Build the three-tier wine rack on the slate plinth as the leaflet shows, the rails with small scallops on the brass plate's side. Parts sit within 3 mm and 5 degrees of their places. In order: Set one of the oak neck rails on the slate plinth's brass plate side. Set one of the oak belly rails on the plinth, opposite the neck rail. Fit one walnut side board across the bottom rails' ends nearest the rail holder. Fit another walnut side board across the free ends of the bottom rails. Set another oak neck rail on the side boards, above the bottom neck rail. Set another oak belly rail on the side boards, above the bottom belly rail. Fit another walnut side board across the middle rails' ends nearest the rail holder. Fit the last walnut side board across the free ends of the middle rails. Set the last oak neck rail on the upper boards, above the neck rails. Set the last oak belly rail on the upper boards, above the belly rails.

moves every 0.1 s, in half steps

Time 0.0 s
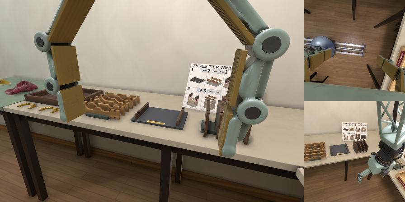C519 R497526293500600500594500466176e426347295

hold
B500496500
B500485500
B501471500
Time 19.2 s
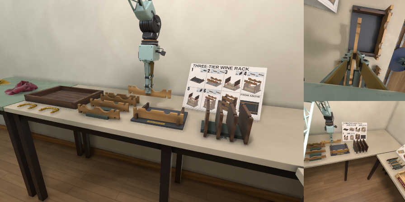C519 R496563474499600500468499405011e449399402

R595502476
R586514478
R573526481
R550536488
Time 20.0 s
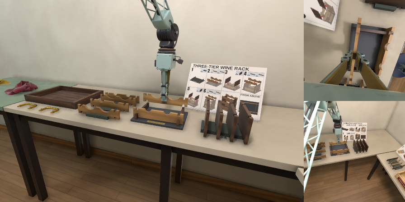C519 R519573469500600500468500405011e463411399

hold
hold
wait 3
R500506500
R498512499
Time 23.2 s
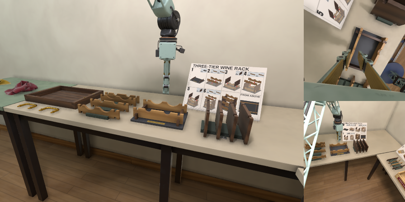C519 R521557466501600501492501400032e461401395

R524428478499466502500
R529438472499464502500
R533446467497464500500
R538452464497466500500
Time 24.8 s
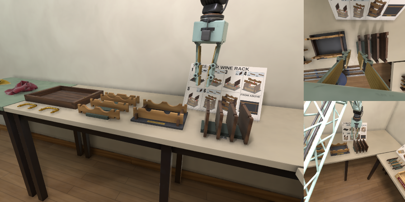C519 R560541429499600500585501448032e480393369

R541556461500468497500
R528558474500472497500
R517554485498478499500
R507542495500486497500
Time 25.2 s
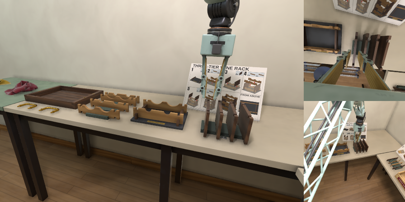C519 R566553423499600500594501466032e487401367

R501530498500494497500
R498516499
hold
hold
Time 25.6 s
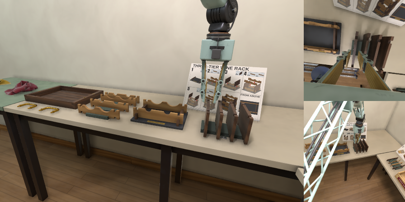C519 R566557423500600500594500467032e488403368

hold
hold
hold
R500520500
R500542500
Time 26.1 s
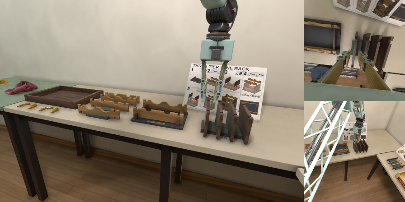C519 R566558423500600500594500467032e488404368

R500554500
R500550500
R500536500
R500522500
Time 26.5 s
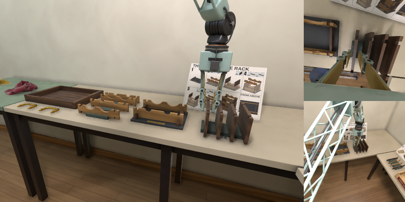C519 R566568423500600500594500467032e491410370

hold
R500502500
hold
R500500500500500500468
hold
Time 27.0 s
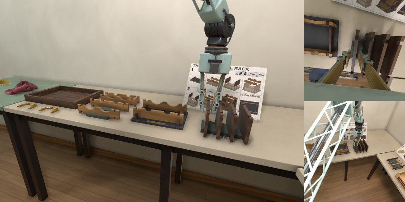C519 R566569423500600500594500467031e491411370

hold
hold
hold
hold
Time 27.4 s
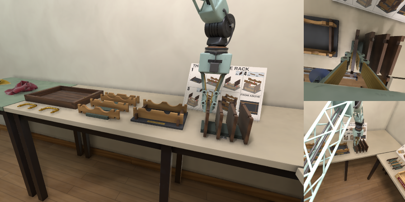C519 R566569423500600500594500467011e491411370

hold
hold
R500482500
R496460502
R484438508
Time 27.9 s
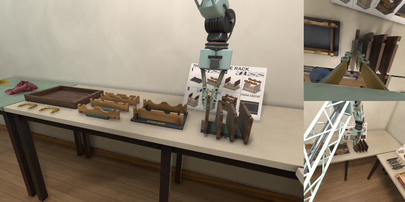C519 R565564424500600500594500467011e490408369

R469428517
R443432527
R423442536
R413456543
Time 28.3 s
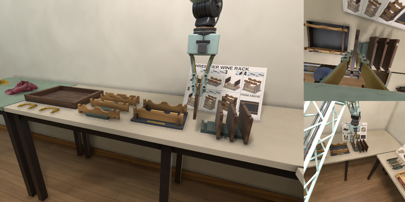C519 R551550430501600500594499467011e480395370

R407462544
R407468544
R406472546
R406478546
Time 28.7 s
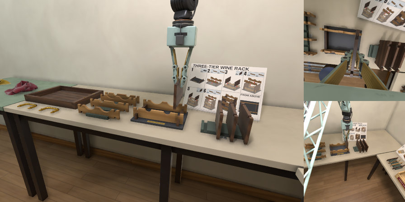C519 R531543440501600500594499467011e466385376

R405480547
R403484546
R402488548500498503500
R402494548
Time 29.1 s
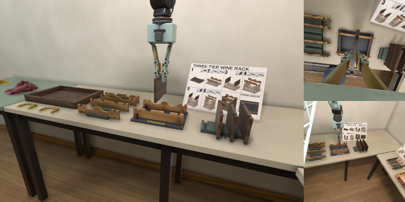C519 R509540451501600500595499468011e453379381

R405500547
R411508542
R422520538
R443534527
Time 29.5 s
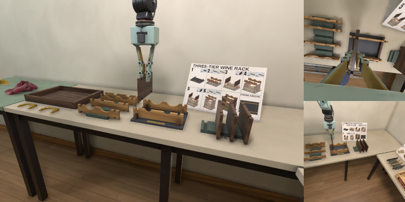C519 R491544460501600499595499468011e442377388

R468542515
R488536506
R497524500
R501512498
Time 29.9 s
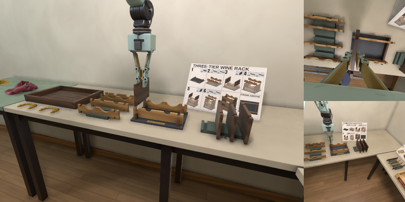C519 R488551461500600500595500468011e442381392

hold
hold
hold
hold
R500504500
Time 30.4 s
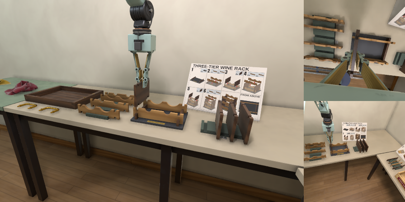C519 R488551461500600500595500468011e442382392

R500510500
R500516500
R500518500
R500518500
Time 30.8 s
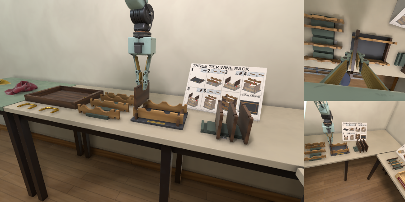C519 R488555461500600500595500468011e443383393

R500518500
R500516500
R500516500
R500516500
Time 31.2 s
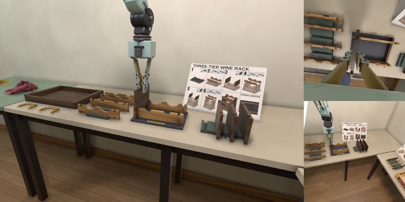C519 R488559461500600500595500468011e444386395

R500516500
hold
R500502500
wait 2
R500502500500500500521
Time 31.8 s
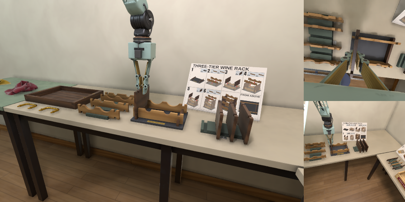C519 R488560461500600500595500468011e445387396

hold
hold
hold
hold
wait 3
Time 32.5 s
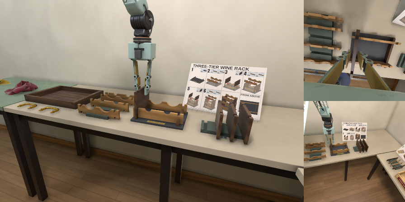C519 R488560461500600500595500468032e445387396

R500480500
R500456500
R504430498
R512420494
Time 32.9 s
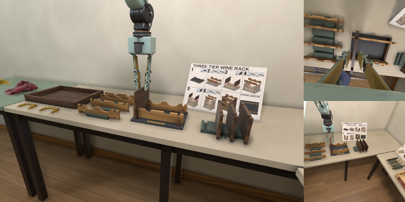C519 R488553461500600500595500468032e443382392

R532418485
R553424475
R573442468
R585462460
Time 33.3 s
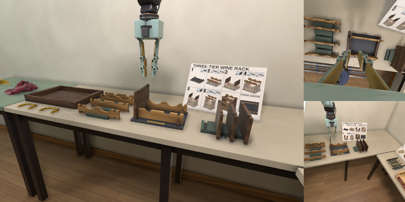C519 R499535456500600500595500468032e445374383

R593480459
R594490457
R594498457
R596504456
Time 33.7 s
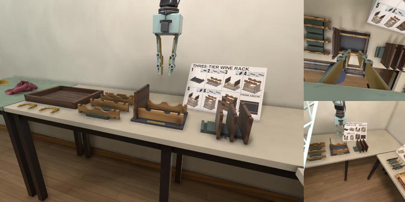C519 R519532446499600500595501468032e456377377

R594512454
R593514456
R592516457
R593520459
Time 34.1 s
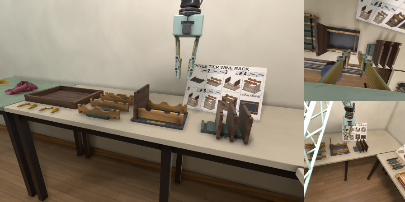C519 R540534437498600500595502468032e468383372

R593526459
R590530459
R589534458
R588536459
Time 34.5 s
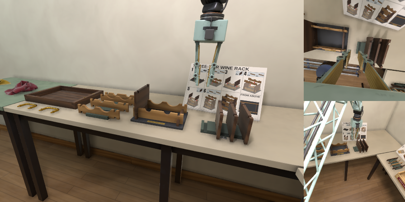C519 R560540427498600500595502468032e481394367

R580542463
R570546469
R553550478
R535548484
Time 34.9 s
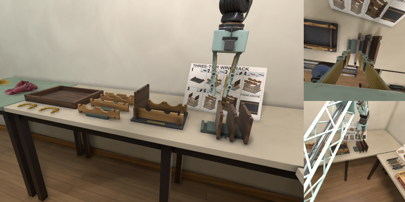C519 R576550420498600500595502468032e492406364

R516538492
R504528498
R499516502
hold
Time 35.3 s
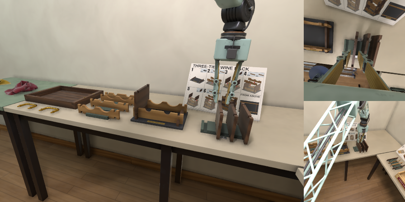C519 R578556419499600500595501468032e494410365

hold
hold
R500500500
hold
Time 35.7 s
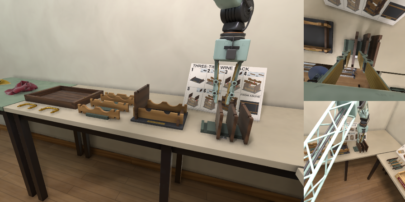C519 R578556419500600500595500468032e494410365

R500510500
R500532500
R500550500
R500554500
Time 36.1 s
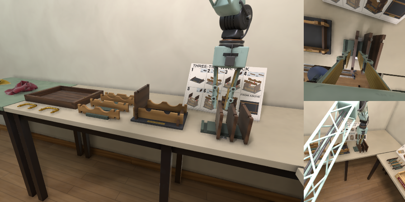C519 R578564419499600499595500468032e495413366

R500542500
R500528500
R500512500
R500502500
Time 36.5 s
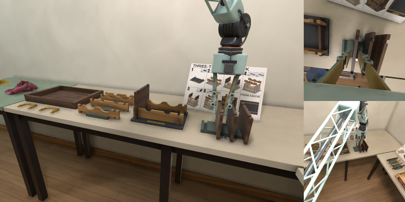C519 R578569419500600500595500468032e497417367

hold
hold
R500500500500502500468
hold
hold
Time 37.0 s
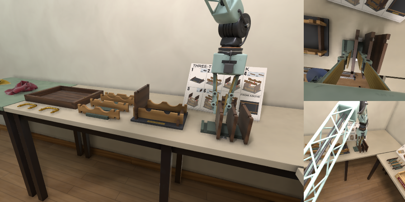C519 R578569419500600500594500467020e497417367

hold
hold
hold
hold
hold
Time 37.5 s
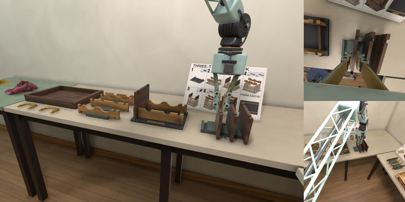C519 R578569419500600500594500467011e497417367

R500482500
R499464502
R489444507
R475438516
